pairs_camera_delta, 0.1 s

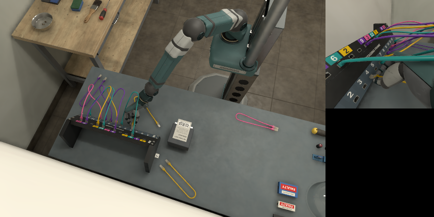R -168 85 1249, 1 92 40, -97 -8 22, 1, tips 14 36 123, 16 58 125, 7 45 63. Base. Camera 2090, -5 -38 -93

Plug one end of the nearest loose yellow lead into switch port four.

position x=+2 y=+3 z=+0 rotation rx=-1.4 ry=-0.4 rz=+0.6 grip=-1 thumb thumb_x=+2 thumb_y=+13 thumb_z=-5 index index_x=+2 index_y=-13 index_z=-4 middle middle_x=+0 middle_y=+0 middle_z=+1 | base forward=+0 left=+0 turn_left=+0.0
